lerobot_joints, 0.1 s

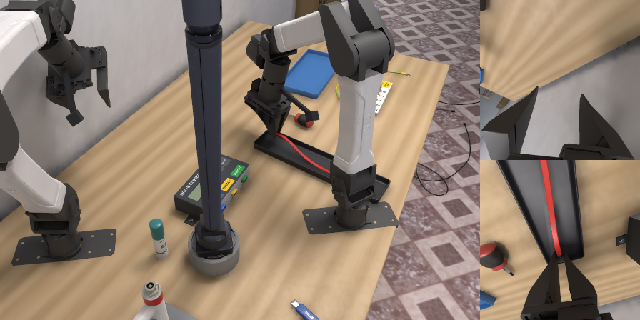R joints 22 10 112 53 83 -21, 325 -185 40, 5 15 -99, -70 71 8, 13. L joints 9 -22 112 61 86 10, 299 241 178, 47 -15 -87, 5 99 -14, 75. Camera -507 12 708, 74 -9 -67, -13 -99 0
{"right_j1.pos": 22.4, "right_j2.pos": 9.6, "right_j3.pos": 112.0, "right_j4.pos": 52.5, "right_j5.pos": 82.9, "right_j6.pos": -21.2, "right_grip.pos": 17, "left_j1.pos": 9.5, "left_j2.pos": -22.5, "left_j3.pos": 111.8, "left_j4.pos": 61.2, "left_j5.pos": 86.1, "left_j6.pos": 9.7, "left_grip.pos": 100}

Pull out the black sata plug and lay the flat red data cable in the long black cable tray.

{"right_j1.pos": 22.4, "right_j2.pos": 10.0, "right_j3.pos": 112.8, "right_j4.pos": 51.3, "right_j5.pos": 82.9, "right_j6.pos": -21.2, "right_grip.pos": 4, "left_j1.pos": 9.5, "left_j2.pos": -22.5, "left_j3.pos": 111.8, "left_j4.pos": 61.2, "left_j5.pos": 86.1, "left_j6.pos": 9.7, "left_grip.pos": 100}
